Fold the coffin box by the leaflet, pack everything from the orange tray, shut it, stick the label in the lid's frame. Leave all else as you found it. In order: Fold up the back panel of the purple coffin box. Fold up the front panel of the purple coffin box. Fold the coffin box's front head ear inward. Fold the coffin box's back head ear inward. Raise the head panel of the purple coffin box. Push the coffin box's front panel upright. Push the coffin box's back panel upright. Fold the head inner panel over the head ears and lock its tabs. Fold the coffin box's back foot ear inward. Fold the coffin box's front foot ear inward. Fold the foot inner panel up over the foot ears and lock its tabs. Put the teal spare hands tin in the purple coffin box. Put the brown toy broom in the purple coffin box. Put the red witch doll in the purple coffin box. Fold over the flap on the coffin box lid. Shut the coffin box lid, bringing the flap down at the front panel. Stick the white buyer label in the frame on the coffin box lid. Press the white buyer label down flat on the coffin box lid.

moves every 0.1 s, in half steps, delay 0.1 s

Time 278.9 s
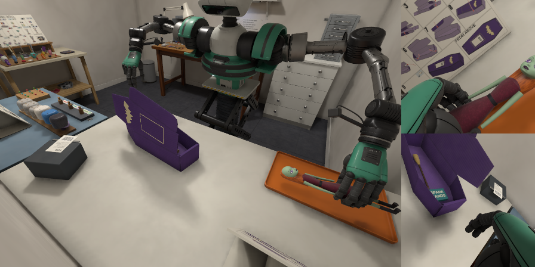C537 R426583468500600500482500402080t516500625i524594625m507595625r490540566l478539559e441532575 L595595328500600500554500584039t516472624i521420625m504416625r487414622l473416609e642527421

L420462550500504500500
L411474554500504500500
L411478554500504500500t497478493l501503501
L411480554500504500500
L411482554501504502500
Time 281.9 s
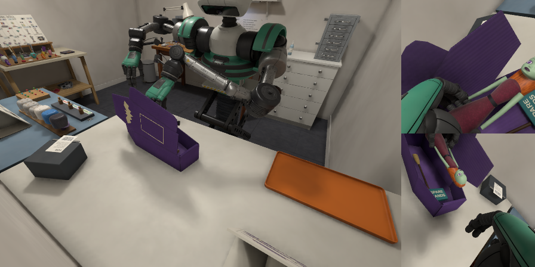C537 R426583468500600500482500402080t516500625i524594625m507595625r490540566l478539559e441532575 L462587397500600500567500574039t515473624i521421625m504417625r488415622l473416609e556569393

L503498498
hold
L499524498
L500566500
L502600499
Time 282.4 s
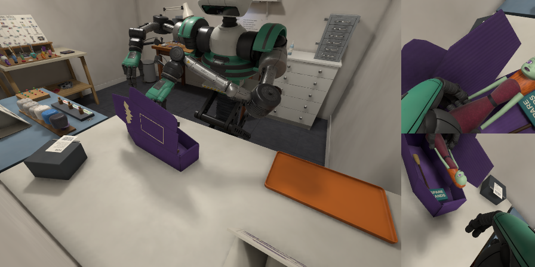C537 R426583468500600500482500402080t516500625i524594625m507595625r490540566l478539559e441532575 L462592397500600500567500574039t515473624i521421625m504417625r488415622l473416609e558572394

L502608499
L502590499
L501562502e512518506
L500532500
L500512500
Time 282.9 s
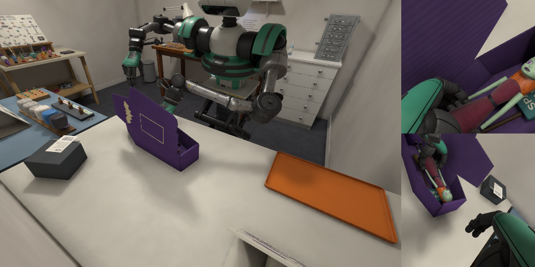C537 R426583468500600500482500402080t516500625i524594625m507595625r490540566l478539559e441532575 L463612396500600500567500574039t515473624i521421625m504417625r488415622l473416609e562579396

hold
hold
Lt499482495i500508499m500503500r501505500
Lt499494499i500503500m500501500r500502500l500501500
Lt500501500i500499500m500499500r500499500l500499500
Lt500501500l500498500
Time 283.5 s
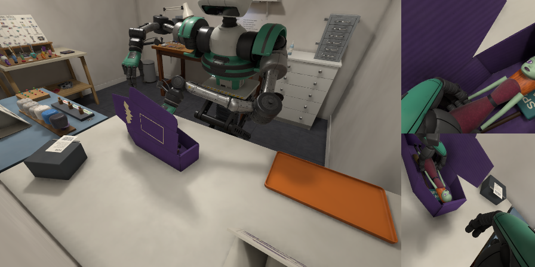C537 R426583468500600500482500402080t516500625i524594625m507595625r490540566l478539559e441532575 L463612396500600500567500574042t515475624i521420626m504416625r487414622l473415609e562579396

Lt500501500i500498500m500498500r500498500
Lt500501500i500497500m500497500r500497500l500497500
Lt500507500i500494500m500494500r500494500l500495500
Lt500513500l500497500
Lt500512500i500497500m500498500r500498500l500501500
